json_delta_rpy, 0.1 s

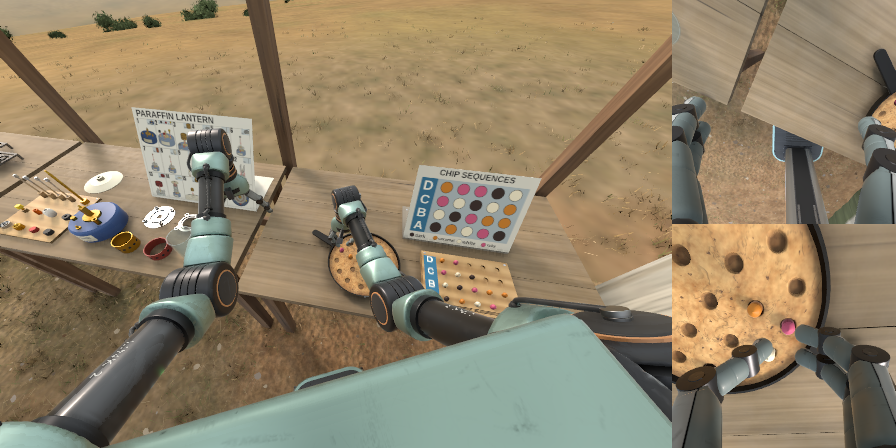R 563 -151 87, 0 0 -100, 41 91 0, 19, tips 0 -19 145, 12 17 146, -12 17 146. L 626 152 268, 0 0 -100, 0 -100 0, 126, tips 0 75 145, 12 -74 147, -12 -74 147. Base. Camera 126 -16 794, 59 -14 -79, -23 -97 0

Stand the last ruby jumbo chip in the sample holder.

{"right": {"position": {"x": 0.4, "y": 0.2, "z": -2.9}}, "left": {"position": {"x": 0.6, "y": -0.3, "z": -0.3}}}
